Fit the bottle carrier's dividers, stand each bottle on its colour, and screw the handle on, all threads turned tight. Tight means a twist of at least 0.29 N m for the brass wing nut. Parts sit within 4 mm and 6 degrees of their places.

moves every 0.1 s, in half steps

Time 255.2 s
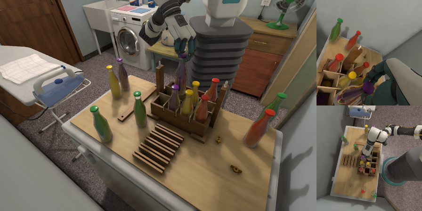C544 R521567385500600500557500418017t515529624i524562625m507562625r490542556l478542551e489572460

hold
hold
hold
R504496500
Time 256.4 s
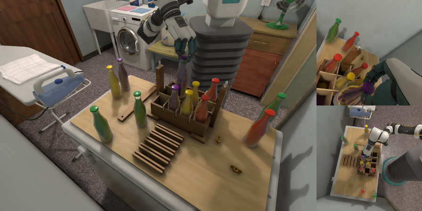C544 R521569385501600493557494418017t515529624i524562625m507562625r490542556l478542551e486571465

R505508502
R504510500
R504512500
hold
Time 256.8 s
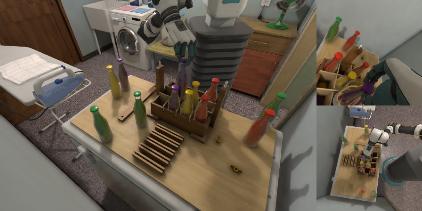C544 R522572385500600492557493418017t515529624i524562625m507562625r490542556l478542551e486573468

R503500501
hold
R503494501
hold
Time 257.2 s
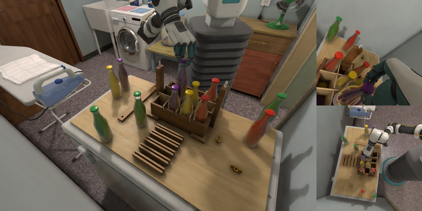C544 R521572385500600492557493418017t515529624i524562625m507562625r490542556l478542551e486573468

R503500501
R503510501
R504528503
R504548503
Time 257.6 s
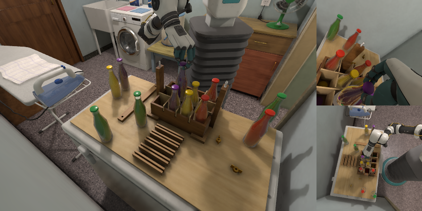C544 R521577385500600492557493418017t515529624i524562625m507562625r490542556l478542551e486574470

R503564501
R503568501
R504558500
R504540500
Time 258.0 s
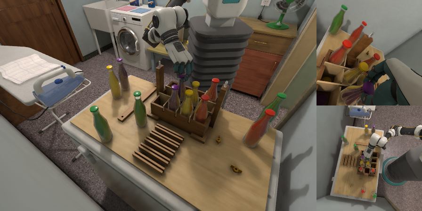C544 R521590385501600492557493418017t515529624i524562625m507561625r490542556l478542551e491581475

R503522501
R503508501
R503502501t501509498i499495499m499495498
Rt501500500i500499500m500499500
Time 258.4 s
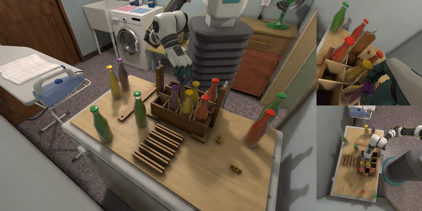C544 R521593385500600492557493418018t515529624i524562625m506562625r490542556l478542551e493583477

Rt500498500i500502500m500502500
Rt500496500i500504500m501504500
Rt500492500i500510500m500512500r500499502l500499501
Ri500511500m500512499r500497503l501497503
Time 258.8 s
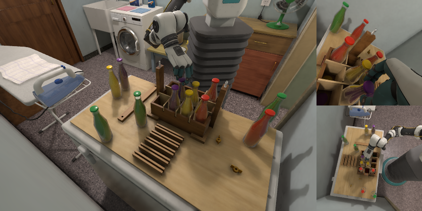C544 R521593385500600492557493418031t515523624i524569626m507569626r490542557l478541552e493583477

Rt500496500i500509499m499511499r500498506l500498505
Ri500503499m500503499
Ri500499500m500499500r500500503l500500502
Rm500497500r500500502l501500502
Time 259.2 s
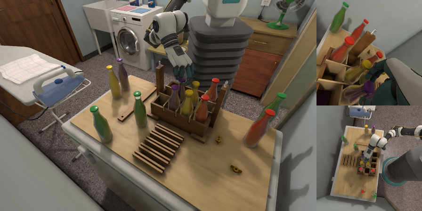C544 R521593385500600492557493418039t515520624i524574625m506575625r490540562l478539556e492583477

Rr500500502
Rr500500502
Rr500500502l500500502
R504496500r500500502
R504484500l500500502
R502468499501502502500r500500501
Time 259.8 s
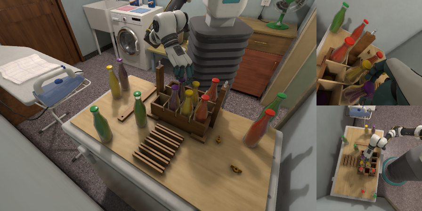C544 R522592385500600492557493418038t515520624i524573625m506573625r490540565l479539559e492582476

R492444493501506502500
R480428485503514501500t500499500i500501500
R457424469505524502500
R438430456508532503500
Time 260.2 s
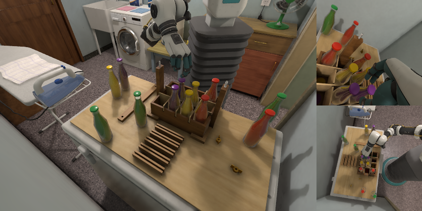C544 R518582383499600493551495414038t515520624i524573625m506573625r490540566l479539559e489577469

R425444449508536503500
R416456449508538503500
R412470449505540502500
R407476449503540501500
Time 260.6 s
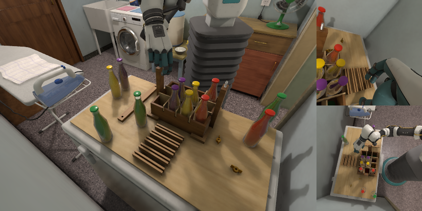C544 R499571371497600500524501403039t515520624i524574625m506573625r490540566l479539559e491571457

R405484449501538502500
R402488451499538503500
R401492449499540503500
R402496451498540501500
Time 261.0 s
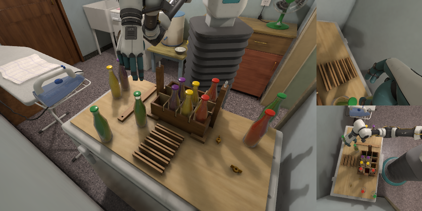C544 R479568361498600502497502400039t515520624i524574625m506573625r490540566l479539559e493566447

R405504454498540501500
R406510460499540503500
R412518464499538503500
R418526470496538502500
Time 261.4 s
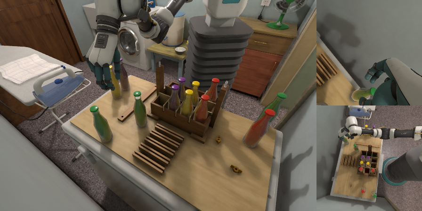C544 R460571352499600503470502405039t515520624i524574625m506573625r490540566l479539559e497559438

R423538477496540502500
R429548485496538502500
R439556489496536502500
R450554493496532502500
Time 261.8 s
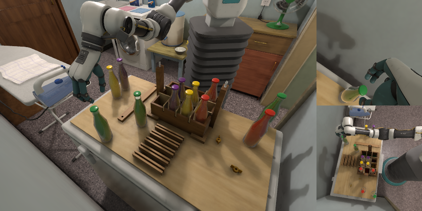C544 R445580348501600501445501416039t515520624i524574625m506573625r490540566l479539559e499554433

R470546497499524503500
R484534499499514503500
R496518502499506503500
hold
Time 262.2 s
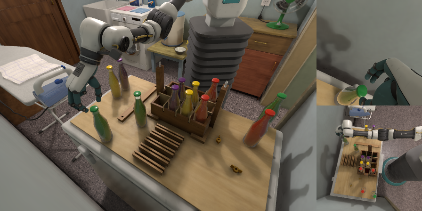C544 R440588347500600501436501423039t515520624i524574625m506573625r490540566l479539559e500552431

hold
hold
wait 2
R503496505
hold
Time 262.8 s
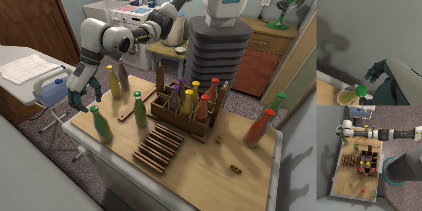C544 R440588347500600500436500423039t515520624i524574625m506573625r490540566l479539559e500553431

hold
hold
R504508505499502498500
R506520504
R506528504
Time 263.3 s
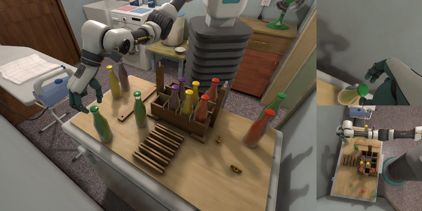C544 R440591347501600500435501424039t515520624i524574625m506573625r490540566l479539559e500553431

R504524503t500505500i500495500m500496500
R502516504
R504506503m500496500
R504498503t500503500i500495500m500496500
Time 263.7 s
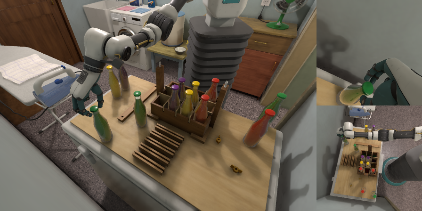C544 R440595347501600500435501424030t515524624i524569625m506570625r490540566l479539559e501554432

Rt500503500i500495500m500496500
Rt500503500i500495500m500496500
Rt500503500i500495500m500496500
Rt500499500i500495500m500496500
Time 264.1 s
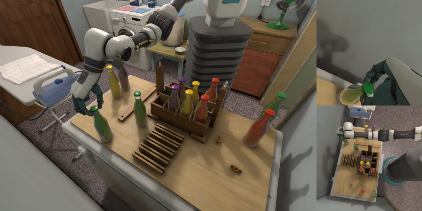C544 R440595347501600500435500424024t515526624i524564625m506565625r490540566l479539559e501554432

Ri500499500m500496500
Rm500496500
Rm500498500
Rt500508499i499495499m500498499l500500499
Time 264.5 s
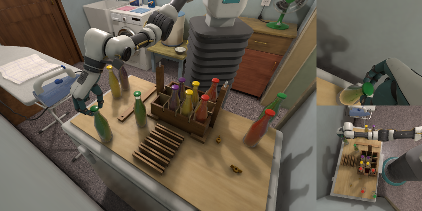C544 R440595347501600500435500424023t515524624i524563625m506562625r490540566l479539559e501554432

Rt501515497i499492498m500495498r500500497l501500497
Rt501517496i499491498m500494497
R504488505t501517496i499491498m500492497r500500497
R504478505i498490497r500500497l501500497
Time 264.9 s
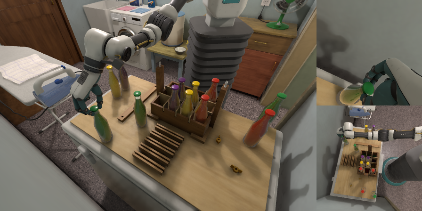C544 R440595347501600500435501424019t515527624i524561625m507562625r490540563l479539557e501555432

R508458503498498501500t502517495m499491496r500500497
R517438503498494501500t502518495i498489496
R537420503500490500500r500500497l500500498
R556412502500488500500l500500498
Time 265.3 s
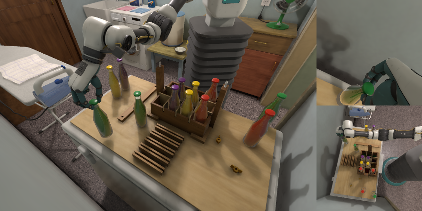C544 R443585347500600500438500422018t515527624i524560625m506561625r491540560l479539554e500555433

R573412501500486500500
R587420501500484500500i498490497r499501498l500501499
R598428502500484500500
R604438504500484500500
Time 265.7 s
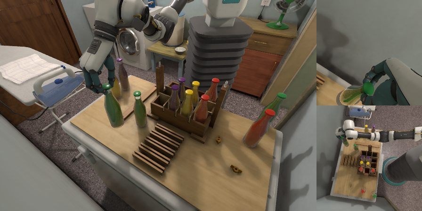C544 R459570346500600499446499416018t515527624i524560626m506561625r490540557l479540552e503558432

R604444511502484499500t503518495m500492497r500501499l500501499
R601452521502484499500
R594462535501482497500
R584472551499482498500r500502499l500501499
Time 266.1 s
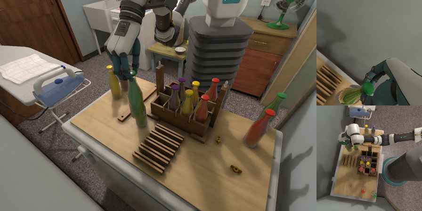C544 R479561350500600500456500410018t515527624i524560626m506561625r490541557l478541551e509563432

R574482567500480500500
R566492584502478499500
R558500594502476499500
R551508595501476497500
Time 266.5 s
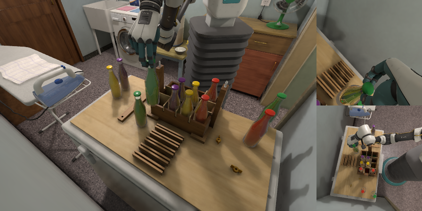C544 R493560366499600499470499405018t515527624i524560626m506561625r490543556l478542551e505571442

R544514585501480497500
R536520567502486499500
R525522544502490499500
R515524522
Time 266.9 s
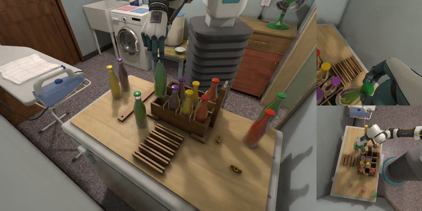C544 R499564380500600499481499402018t515527624i524560626m506561625r490543556l478542551e494575457

R508516507
R505506502
hold
hold
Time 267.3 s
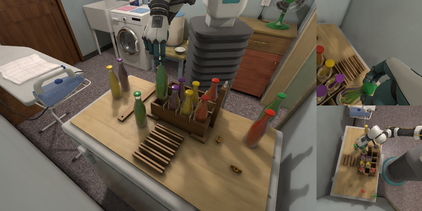C544 R500567381500600500482500402018t515527624i524560626m506561625r490543556l478542551e492575460

hold
hold
hold
R504494498
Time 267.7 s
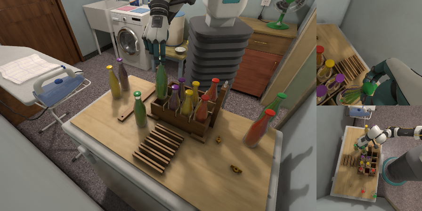C544 R500567381500600500482500402018t515527624i524560626m506561625r490543556l478542551e492575460

hold
hold
hold
R503498501
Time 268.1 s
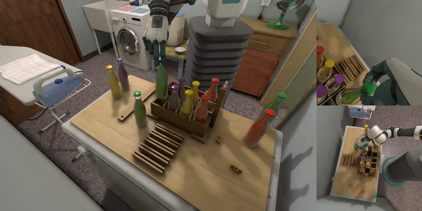C544 R500567380500600500482500402018t515527624i524560626m506561625r490543556l478542551e493575460

R502502499498500501500
R503506501
R504508500
R505510502
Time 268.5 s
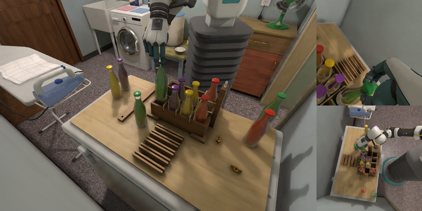C544 R500570380500600499482499402018t515527624i524560626m506561625r490543556l478542551e493577461

R505512502
hold
R503500501
R503494501
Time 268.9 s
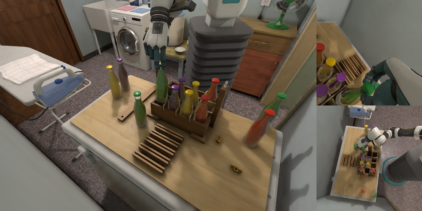C544 R500572380500600499482499402018t515527624i524560626m506561625r490543556l478542551e493578463

hold
hold
R505504502
R505518502
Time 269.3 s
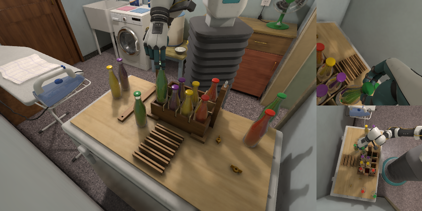C544 R500572380500600499482499402018t515527624i524560626m506561625r490543556l478542551e493578463

R505540502
R503556501
R503566501
R503564501
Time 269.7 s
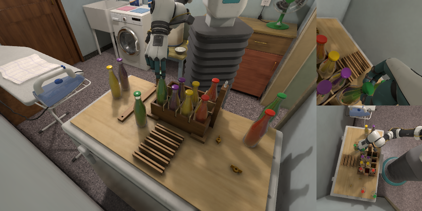C544 R500582380500600499482499402018t515527624i524560626m506561625r490543556l478542551e496583469

R504548503
R504532503
R504512500
R504504500t501514496i498492497m500494497
